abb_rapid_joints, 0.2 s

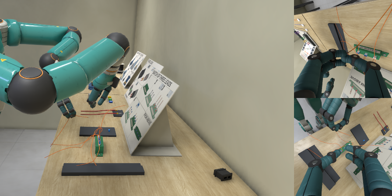R joints 75 52 -40 99 104 -88 0, 453 -74 196, -19 52 -83, 53 77 36, 10, tips 0 -14 146, 12 14 147, -12 13 147. L joints 97 53 -93 139 29 -52 31, 376 -33 130, 40 -59 -70, 27 80 -53, 0, tips 0 4 130, 12 0 130, -12 0 130. Torso joints 450. Base. Camera 421 -1020 435, 21 95 -22, 98 -19 9
T_ROB_R: MoveAbsJ [74.8,51.9,-39.6,99.3,104.2,-88.4,-0.5], vmax, fine, tool0;
T_ROB_R: g_MoveTo 10.3;
T_ROB_R: Set_thumb [0.0,-14.0,145.5];
T_ROB_R: Set_index [11.5,13.5,146.6];
T_ROB_R: Set_middle [-11.5,13.3,146.8];
T_ROB_L: MoveAbsJ [97.2,53.4,-92.6,138.7,29.4,-52.1,31.4], vmax, fine, tool0;
T_ROB_L: g_MoveTo 0.0;
T_ROB_L: Set_thumb [0.0,4.5,129.7];
T_ROB_L: Set_index [11.5,-0.2,130.4];
T_ROB_L: Set_middle [-11.5,0.2,129.9];
Set_torso [450.3];
Set_base [0.0,0.0,0.0];

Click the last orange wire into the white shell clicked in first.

T_ROB_R: MoveAbsJ [75.2,50.1,-40.3,98.6,103.3,-87.7,-0.1], vmax, fine, tool0;
T_ROB_R: g_MoveTo 10.7;
T_ROB_R: Set_thumb [0.0,-14.3,145.6];
T_ROB_R: Set_index [11.5,13.3,146.8];
T_ROB_R: Set_middle [-11.5,13.5,146.9];
T_ROB_L: MoveAbsJ [92.7,55.5,-92.0,139.5,18.7,-46.0,28.4], vmax, fine, tool0;
T_ROB_L: Set_thumb [0.0,-0.7,126.2];
T_ROB_L: Set_index [11.5,3.4,128.0];
T_ROB_L: Set_middle [-11.5,3.2,128.4];
Set_torso [451.2];
Set_base [0.2,0.1,0.0];
